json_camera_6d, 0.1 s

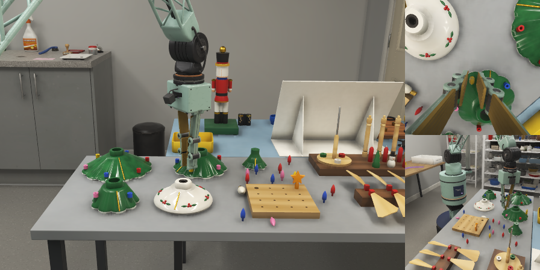R -41 76 1257, -1 95 30, -57 -25 78, 22. Base. Camera 513, 1 -95 -30
{"arm": {"position": [-0.041, 0.076, 1.257], "rotation": [-0.822, 0.164, -0.546, -0.570, -0.250, 0.783], "gripper": 0.022}, "base": [0.000, 0.000, 0.000]}

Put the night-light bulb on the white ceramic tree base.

{"arm": {"position": [-0.030, 0.053, 1.242], "rotation": [-0.844, 0.155, -0.514, -0.537, -0.257, 0.804], "gripper": 0.062}, "base": [0.000, 0.000, 0.000]}
